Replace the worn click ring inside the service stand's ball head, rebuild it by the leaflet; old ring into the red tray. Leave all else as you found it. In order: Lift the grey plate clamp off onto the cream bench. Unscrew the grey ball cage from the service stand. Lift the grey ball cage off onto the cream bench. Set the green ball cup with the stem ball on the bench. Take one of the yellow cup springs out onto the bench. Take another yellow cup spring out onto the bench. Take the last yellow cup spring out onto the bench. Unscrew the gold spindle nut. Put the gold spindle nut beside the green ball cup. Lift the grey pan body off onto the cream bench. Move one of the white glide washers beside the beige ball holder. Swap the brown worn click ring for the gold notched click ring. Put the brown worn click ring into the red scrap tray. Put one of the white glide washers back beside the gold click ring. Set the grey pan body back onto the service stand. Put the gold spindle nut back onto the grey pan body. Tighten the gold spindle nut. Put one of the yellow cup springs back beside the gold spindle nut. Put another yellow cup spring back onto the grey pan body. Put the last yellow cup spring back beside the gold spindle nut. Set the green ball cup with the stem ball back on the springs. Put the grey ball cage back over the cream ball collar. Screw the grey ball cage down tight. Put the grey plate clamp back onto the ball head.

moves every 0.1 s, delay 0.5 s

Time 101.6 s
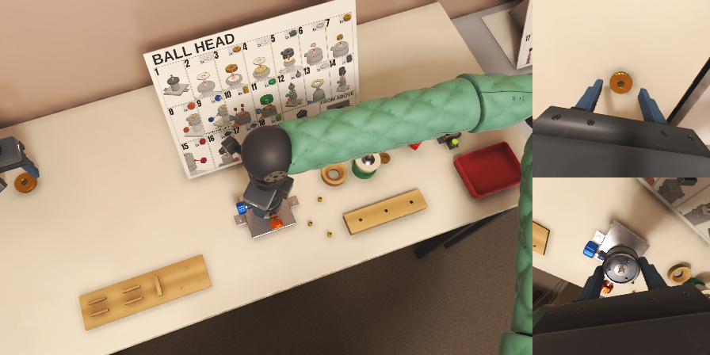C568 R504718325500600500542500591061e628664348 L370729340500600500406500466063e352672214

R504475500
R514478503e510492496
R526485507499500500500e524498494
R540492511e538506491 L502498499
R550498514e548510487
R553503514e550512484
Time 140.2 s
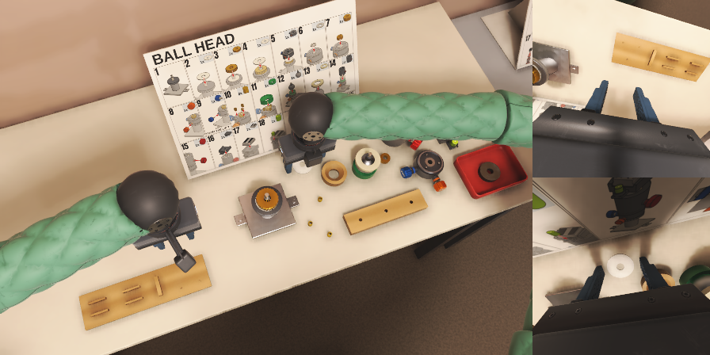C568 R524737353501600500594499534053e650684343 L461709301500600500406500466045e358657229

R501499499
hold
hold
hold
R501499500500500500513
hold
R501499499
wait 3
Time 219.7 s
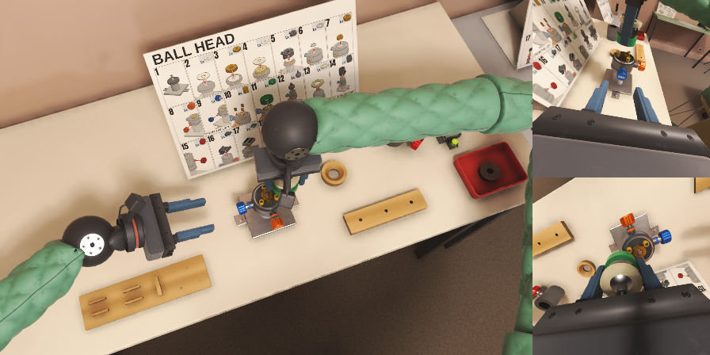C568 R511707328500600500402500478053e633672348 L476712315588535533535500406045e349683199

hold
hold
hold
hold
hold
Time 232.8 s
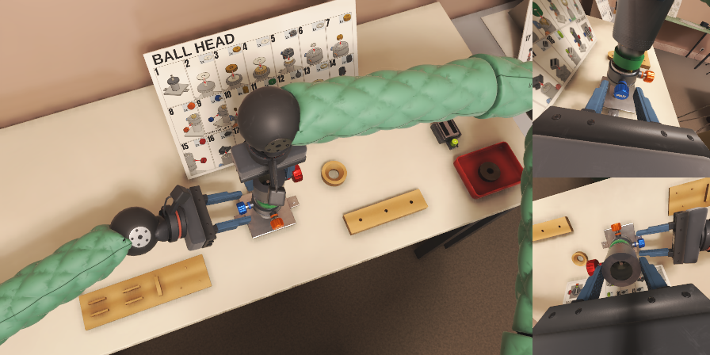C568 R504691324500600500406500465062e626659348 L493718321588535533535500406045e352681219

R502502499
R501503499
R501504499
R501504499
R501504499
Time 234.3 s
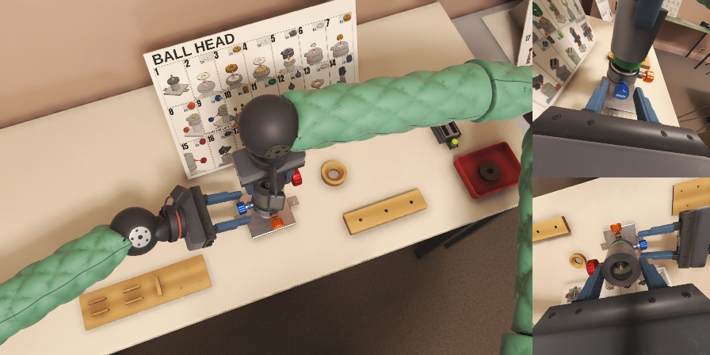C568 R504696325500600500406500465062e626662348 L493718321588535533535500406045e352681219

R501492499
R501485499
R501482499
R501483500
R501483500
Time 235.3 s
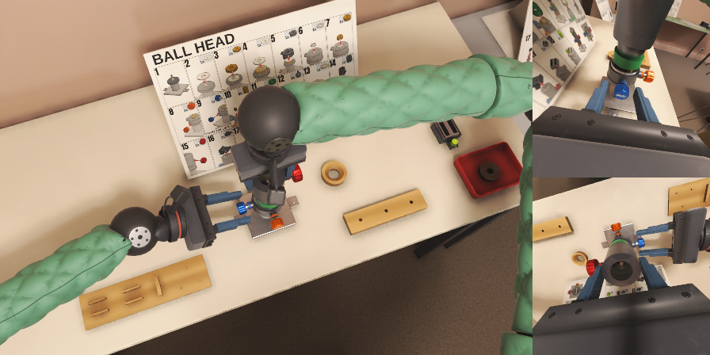C568 R504689325500600500406500465062e625659348 L493718321588535533535500406045e352681219

R514489504e514488494
R525495509e524502495
R531498512e528508495
R532499512e528510495
R530498511e528508494
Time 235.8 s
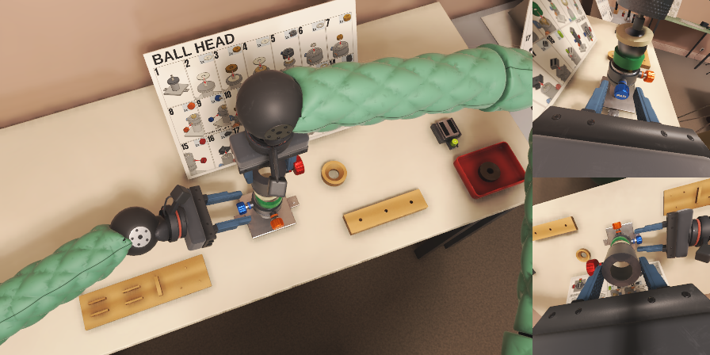C568 R504681325500600500406500465062e626652346 L493719321588535533535500406045e352681219

R527498510
R517498506
hold
hold
hold
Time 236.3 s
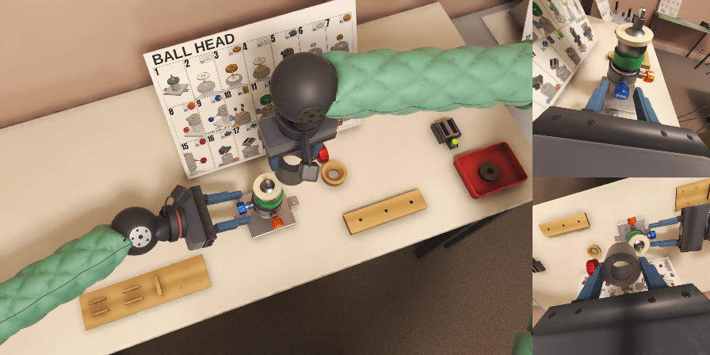C568 R517679330499600500406499465062e639650342 L493718321588535533535500406045e352681219

R502498499
hold
hold
hold
R500491499
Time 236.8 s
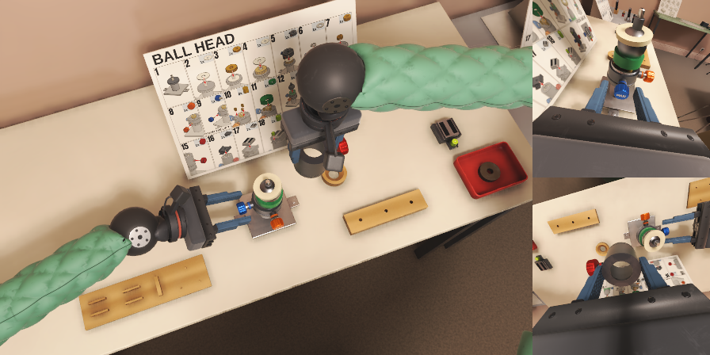C568 R524679333500600500406500465062e646651340 L493718321588535533535500406045e352682219

R497484497
R484484491
R470490485e466491509
R463500483e461494510
R465508485499500500500e463501510
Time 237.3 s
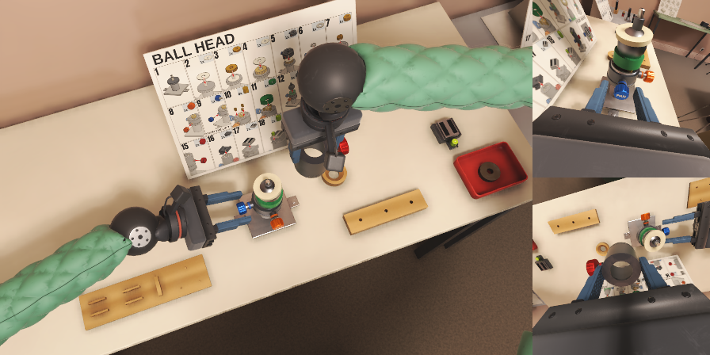C568 R524678333500600500406500465062e646651340 L493718321588535533535500406045e352682219

R478512489e475507508
R489512493e486509506
R498511497e494507503
R501508498e497507502
R503506499
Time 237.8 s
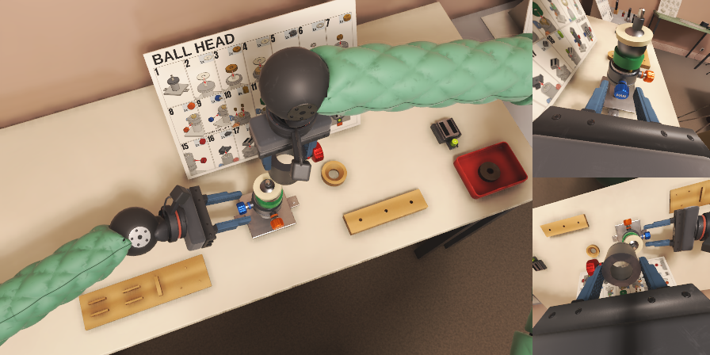C568 R510675327500600500406500465062e634646343 L493719321588534533535500406045e352682219

R505505499
R508501499
R510499498
R510498498
R508498498
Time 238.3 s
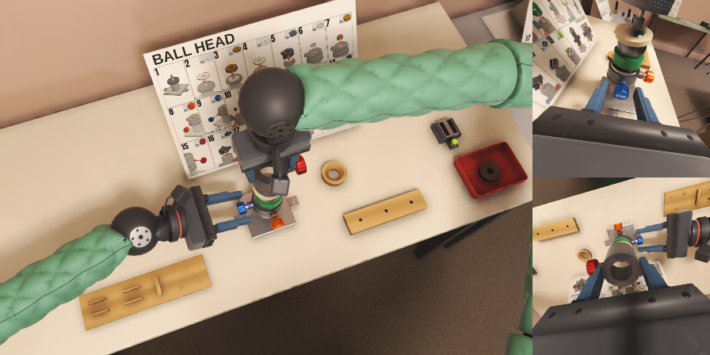C568 R505681324500600499406500465062e627648345 L493719321588535533535500406045e352681219

R506498499
R505499499
R504499499
R503498499
R503498499
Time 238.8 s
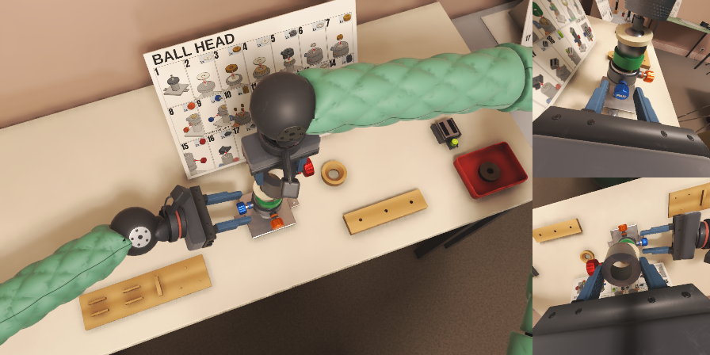C568 R509682324500600499406499465062e631650344 L493718321588535533535500406045e352681219

R501498499
R495498500
R490498500
R488499500
R488499501
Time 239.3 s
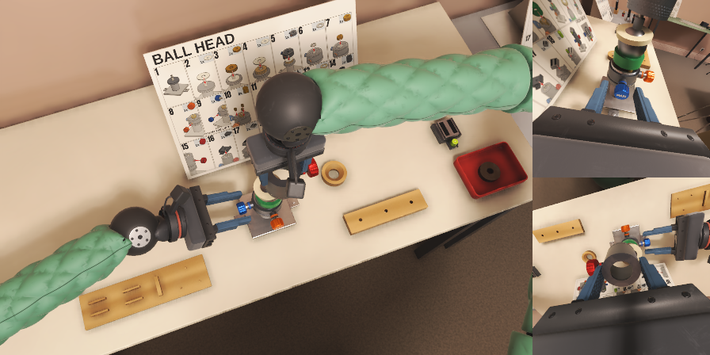C568 R511682324500600499406499465062e633650344 L493718321588535533535500406045e352682219

R490502501e488501503
R493505502
R497505501
R500505500
hold
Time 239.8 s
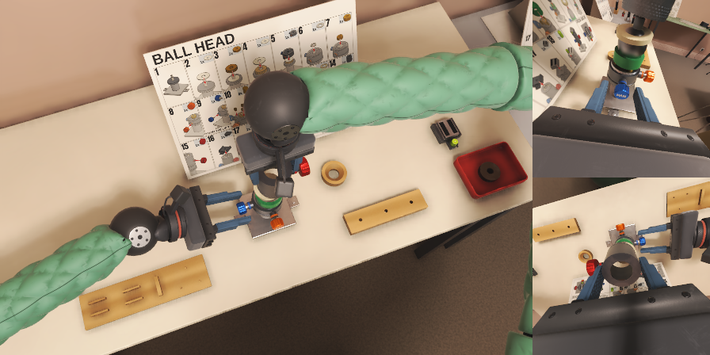C568 R506682324500600499406500465062e629650345 L493719321588534533535500406045e352682219

hold
hold
R501499499
R501500499
R502501499
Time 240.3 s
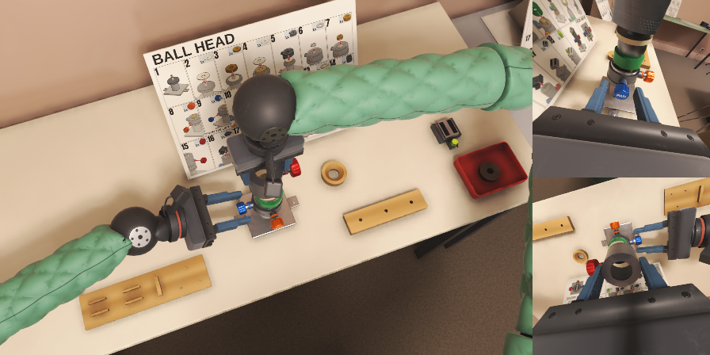C568 R503686325500600499406500465062e626651346 L493719321588535533535500406045e352681219

hold
R502499499
R502499499
R502499499
R502499499
R502499499
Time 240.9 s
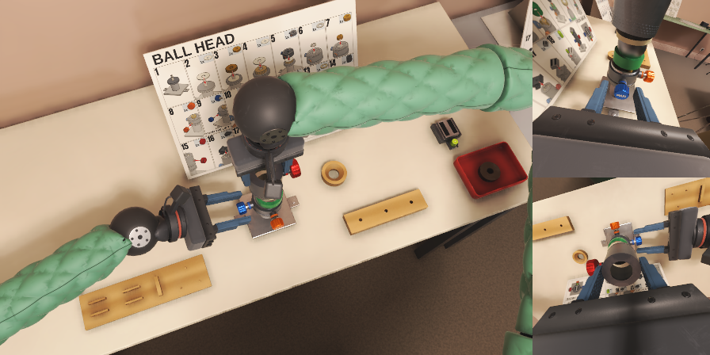C568 R503686325500600499406500465062e626651346 L493718321588535533535500406045e352681219

R502499499
R502499499
R502500498
hold
hold
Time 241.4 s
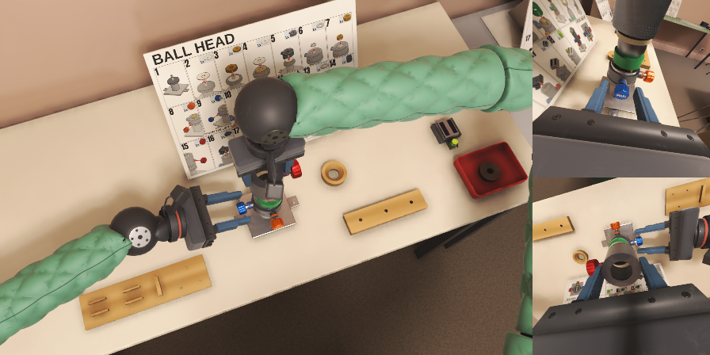C568 R504687325500600499406500465062e626651346 L493718321588535533535500406045e352681219

hold
R501492499
R501486499
R502484499
R502485500
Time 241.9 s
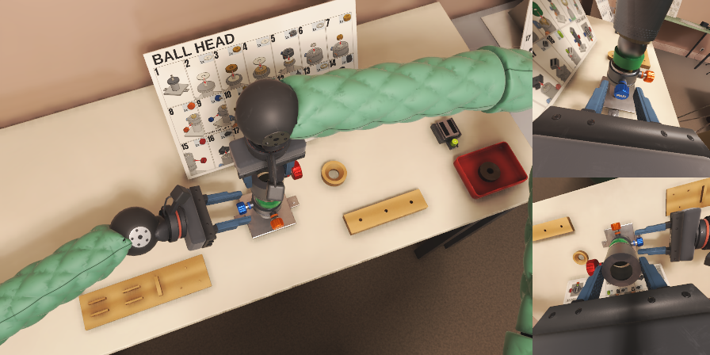C568 R504687325500600499406500465062e626652346 L493718321588535533535500406045e352681219

R501485500
R503486500
R514490504e511498497
R526495509e523504496
R531498511e528507495
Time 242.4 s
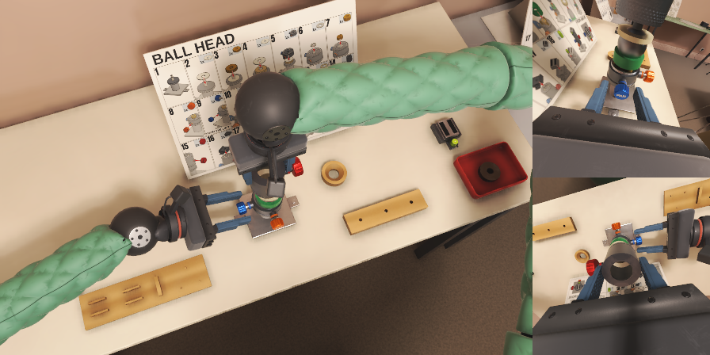C568 R504683325500600499406500465062e626650346 L493718321588534533535500406045e352681219

R531499511
R531498511
R529498510
R517499505
R506498501
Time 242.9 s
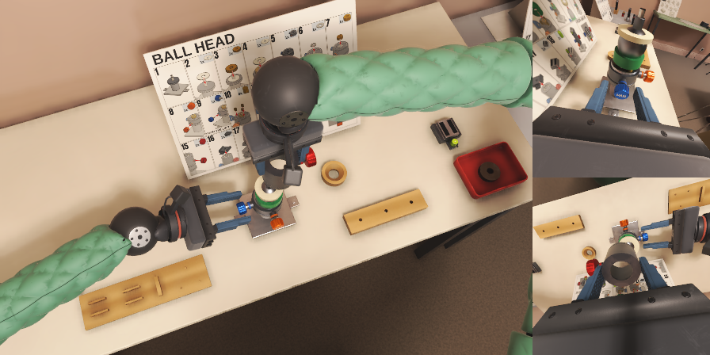C568 R511678328500600499406499465062e632648344 L493718321588535533535500406045e352681219

R501498499
hold
hold
hold
R501491499
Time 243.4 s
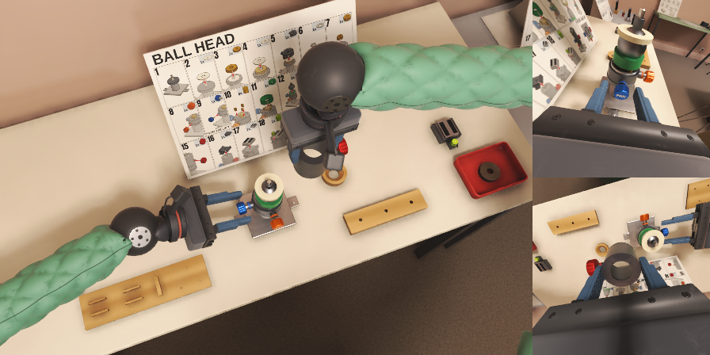C568 R524679333500600499406499465062e646652340 L493718321588535533535500406045e352682219

R498485498
R488483494500500497500e480481502
R476485490499500494500e466465501
R465492487499500492500e453464502
R461502485499500491500e448465500
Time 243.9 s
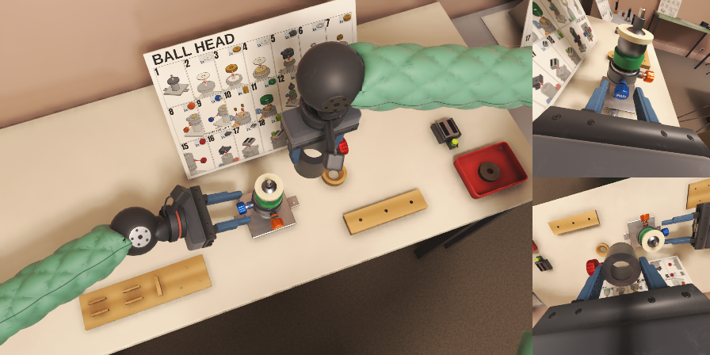C568 R524678333500600499406499465062e646652340 L493718321588535533535500406045e352682219

R468512488499500492500e455477501
R476517490499500494500e463494505
R489518495e479508507
R498516498e492510505
R502512499
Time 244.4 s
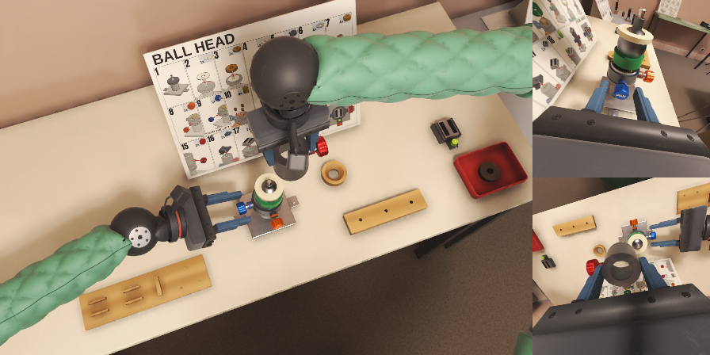C568 R511673328510599497407508465062e633638341 L493719321588534533535500406045e352682219

R501509498
R500504499
R501501499
hold
hold
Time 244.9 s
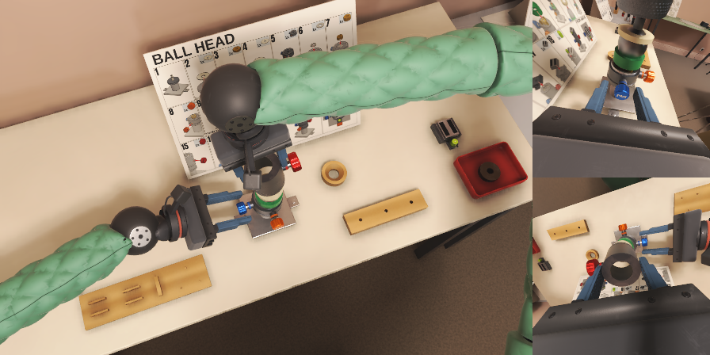C568 R502682325517599496407514465062e618633341 L493719321588535533535500406045e352681219

hold
hold
hold
R501500499
R501502499
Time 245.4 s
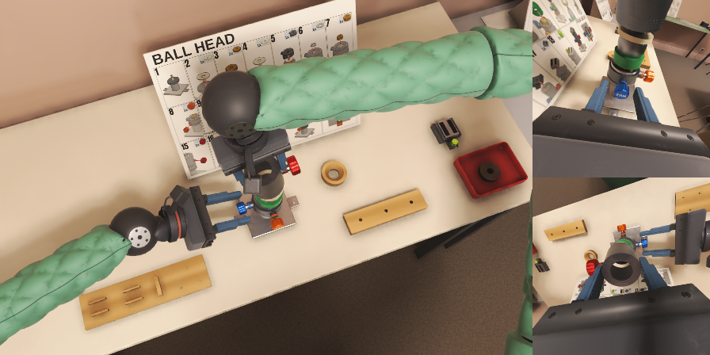C568 R502684325517599496408514465062e618635342 L493718321588535533535500406045e352681219

R501503500
R501503500
R501503499
hold
R502500499
R503499499
